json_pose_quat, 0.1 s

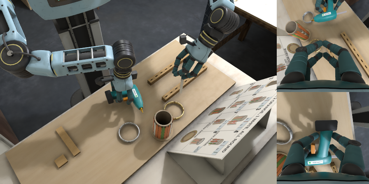R 424 22 71, -7 -11 -99, -99 11 6, 30, tips 19 -17 131, 19 29 131, -19 26 131, -19 -38 131. L 492 230 159, 1 -59 -80, -95 24 -19, 0, tips 19 5 131, 19 -7 131, -19 -7 131, -19 7 131. Base. Camera 893 -107 777, -52 23 -82, 43 90 -3
{"right": {"position": [0.424, 0.022, 0.071], "rotation": [0.063, 0.668, -0.741, 0.018], "gripper": 0.030, "thumb": [0.019, -0.017, 0.131], "index": [0.019, 0.029, 0.131], "middle": [-0.019, 0.026, 0.131], "ring": [-0.019, -0.038, 0.131]}, "left": {"position": [0.492, 0.230, 0.159], "rotation": [0.179, 0.561, -0.766, 0.257], "gripper": 0.000, "thumb": [0.019, 0.005, 0.131], "index": [0.019, -0.007, 0.131], "middle": [-0.019, -0.007, 0.131], "ring": [-0.019, 0.007, 0.131]}, "base": [0.000, 0.000, 0.000]}

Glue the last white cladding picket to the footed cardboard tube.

{"right": {"position": [0.419, 0.003, 0.076], "rotation": [0.070, 0.668, -0.741, 0.017], "gripper": 0.014, "thumb": [0.019, -0.012, 0.130], "index": [0.021, 0.022, 0.129], "middle": [-0.016, 0.017, 0.129], "ring": [-0.019, -0.031, 0.131]}, "left": {"position": [0.542, 0.211, 0.150], "rotation": [0.172, 0.489, -0.813, 0.264], "thumb": [0.019, 0.002, 0.130], "index": [0.019, -0.002, 0.128], "middle": [-0.019, -0.003, 0.129], "ring": [-0.019, 0.003, 0.129]}}
